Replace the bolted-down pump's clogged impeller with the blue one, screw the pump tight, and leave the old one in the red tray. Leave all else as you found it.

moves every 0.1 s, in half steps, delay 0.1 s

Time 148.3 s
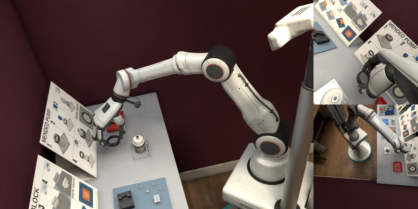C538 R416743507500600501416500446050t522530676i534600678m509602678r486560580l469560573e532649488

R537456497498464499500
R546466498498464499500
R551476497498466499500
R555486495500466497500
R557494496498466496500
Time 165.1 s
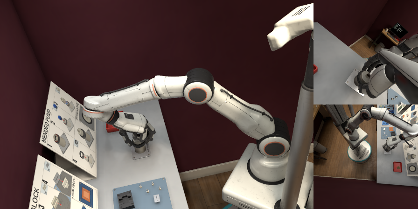C538 R444749505500600501600500507050t521530677i534601678m509602678r486560579l469560572e510666481

R503498502496594502500t504530493r499501500
R503498502496558502500
R503498502496520502500
hold
hold
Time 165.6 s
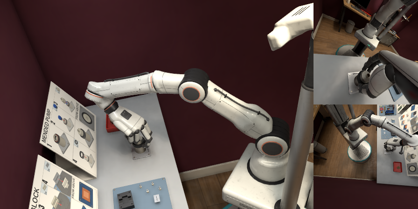C538 R444749505500600501588500453050t522530677i534601678m509602678r485561579l469560572e510668487

hold
Rt503523495i498489498m500489496
Rt501508499i499496499m500496499
Rt500499500i500501500m500501500
R504498501500496500500t500499500i500501500m500501500
R503498500500488500500t500498500i500501500m500501500
R503498500500474500500t500498500i500502500m500502500
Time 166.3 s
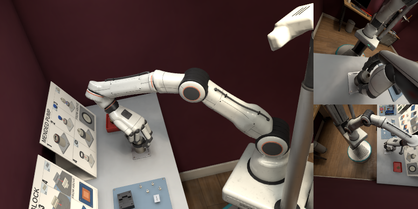C538 R444749505500600500589500454054t522528677i534602678m509604679r485561579l469560572e510668487

R502500501500444500500t500495500i500505500m500506500r500499502l500499502
R500498500500414500500t500494500i500507500m500508499
R500498497502402501500t500496500m500505499r500497508l501497507
R502496497503400500500r500498506l502496506
R502496497503398500500i499501500m500499500l501498507
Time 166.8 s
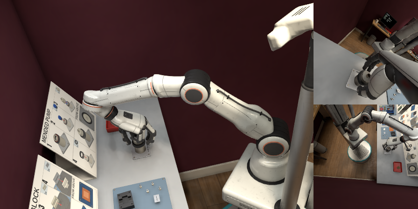C538 R444749506499600499598501521068t522522677i534610678m509611678r486558585l469557577e514661477

R501496498503398500500r500500503l501500505
R501496498503398500500r500500503
R503496500502400501500t500501500r500500503l501500503
R503496500502402501500r500500503
R502496497502400501500r500500503
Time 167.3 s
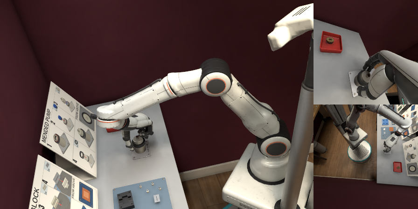C538 R443749505501600499548500588068t522522677i533610678m509611678r486558590l470556584e528648470

R502496497502400501500
R504496498500400503500r500499502
R504496498499402502500
R504496498499406502500
R504496498499426504500
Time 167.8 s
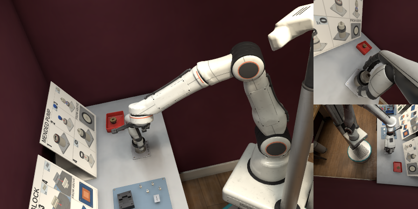C538 R443749505502600500449501586067t522522677i533610678m509610678r486557594l470555585e556636470

R504496501499448504500
R503498500498460503500
R503498500498462503500
R504498501499462502500
R502496501499464502500
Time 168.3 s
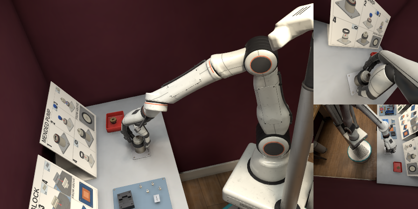C538 R444749504501600500415501553067t522522677i533610678m509610678r486557594l470555585e562635471

R502496501499468502500
R502498501499472502500
R502498501499472502500
R502498501499472502500
R502498501497472500500
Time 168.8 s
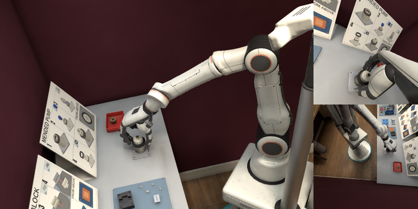C538 R444749505501600501403500526067t522522677i533610678m509610678r486557594l470555585e563635472

R502498501497470500500
R502498501499466502500
R503498500499462502500
R502498501499462502500
R502498501499462502500
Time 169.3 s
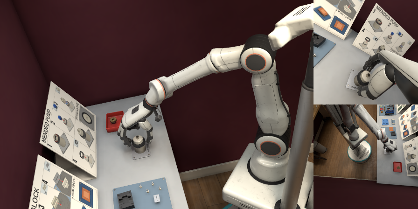C538 R444749505500600501400500494067t522522677i533610678m509610678r486557594l470555585e559635475

R502500501498458499500
R502498501498444499500
R503500502498430499500
R503500502498420499500
R503500502498410499500
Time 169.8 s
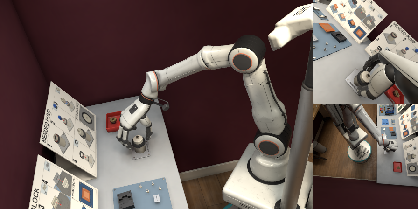C538 R444749505500600501417500445067t522522677i533610678m509610678r486557594l470555585e548640484

R503500502500404497500
R503502502500400497500
R502502501498418496500
R503500502498460496500
hold
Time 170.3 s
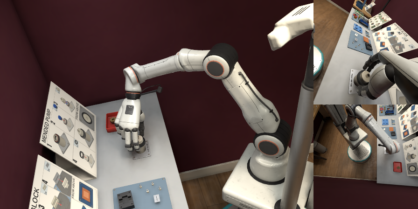C538 R444749505498600500482500402067t522522677i533610678m509610678r486557594l470555585e531651493

hold
R503500500
Rt500505500i500495500m500495500
hold
Rt500505500i500495500m500495500
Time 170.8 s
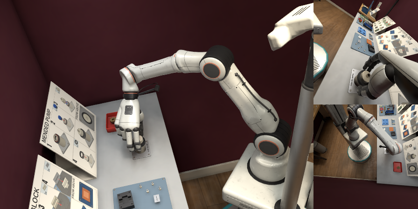C538 R444749505500600500483500401062t522525677i533608678m509608678r486557594l470555585e531651493

R502498501501502498500t500504500i500495500m500495500
Rt500504500i500495500m500495500
Rt500504500i501500500m500501500
R503498500499520502500t500509498i500496499m500496499r500501498l500500499
R503498500499560502500t501520496i499491498m500490497r500500496l500500496
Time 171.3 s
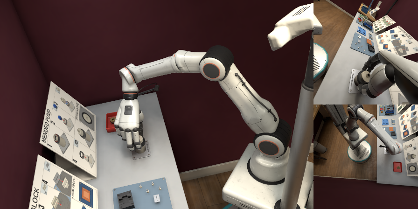C538 R444749505500600500481500402054t522529677i534604678m509604678r486557594l470555585e532650492

R504498498500590500500t502530493i498485497m500485496r500500496l501500496
R503498500502600501500r500500496l501501496
R503496500500598503500t503530493i498484497m500485496r500500496l501501496
R503496500502586504500t503530492r500501496
R501498498502576504500i498485497r500501496l501501497
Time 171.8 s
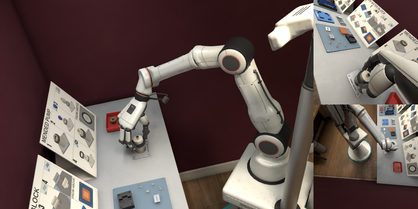C538 R444749505502600499419501441050t521531677i534602678m509602678r486557588l470556579e548640484

R501496498502564504500r500501496l500501497
R501496498503550502500
R503498500502540501500r500501496l500501497
R503498500502536501500
R503498500503536500500
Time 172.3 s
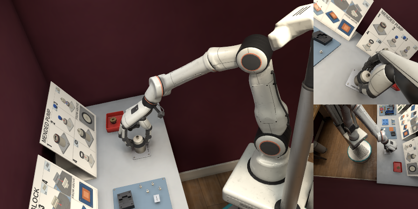C538 R444749505500600499400500492050t522531677i534602678m509602678r486558582l470558575e559636476

R501498498503536500500r499502499l500501499
R501498498502532501500
R503498500500530500500
R502498501501528498500t503530492r500502499
R500498500501528498500
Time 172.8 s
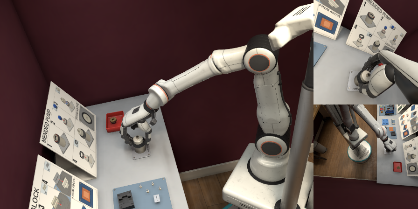C538 R444749505500600499403500524050t521531676i534602678m509602678r486560580l469559573e563635472

R501498498502530501500
R502498501502530501500
R500498500501530498500
R500498500501536498500
R502498501500544500500
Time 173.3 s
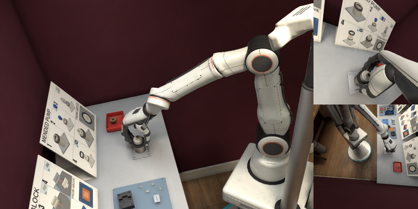C538 R444749505500600500413500550050t522531676i534602678m509602678r486561579l469559572e563635471

R500498500500546500500
R500498500501546498500
R500498500501558498500
R499498502500580500500
R499498502500594500500
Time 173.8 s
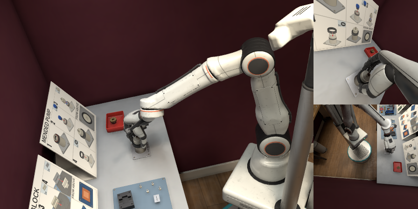C538 R444749505500600499443500582050t522531676i534602678m509602678r486561579l469559572e557636470

R500498503500596497500t504530492m499485495
R500498503500598497500
R502498501500602497500
R502498501500602497500
R500498503497602498500
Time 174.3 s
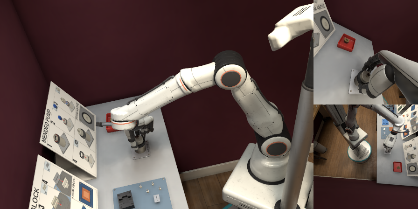C538 R444749505499600501540500592050t522530676i534601678m508602678r486561579l469559572e529647469

R500498503497602498500
R503498502498602499500
R503498502497602500500
R503498502497602500500
R503498502496602499500
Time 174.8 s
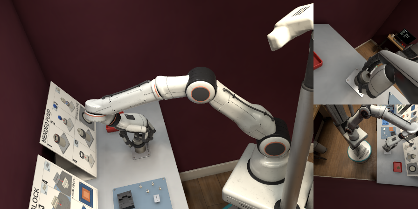C538 R444749505499600502596500529050t522530676i534601678m508602678r486561579l469559572e514661476

R503498502496602502500
R503498502496582502500
R504498501496542502500
R504498501496512502500
hold
